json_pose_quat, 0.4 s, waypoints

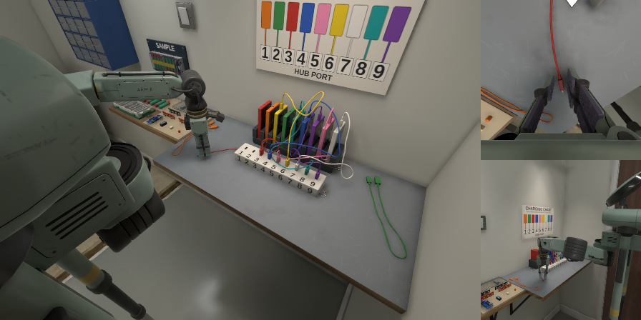R 584 175 29, 0 0 -100, -70 -71 0, 23. Base. Camera 168 -330 534, 58 47 -66, 60 -80 -4
{"arm": {"position": [0.584, 0.175, 0.029], "rotation": [0.000, 0.925, -0.380, -0.002], "gripper": 0.023}, "base": [0.000, 0.000, 0.000]}

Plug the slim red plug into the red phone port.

{"arm": {"position": [0.584, 0.175, 0.021], "rotation": [-0.006, 0.925, -0.380, 0.001]}}
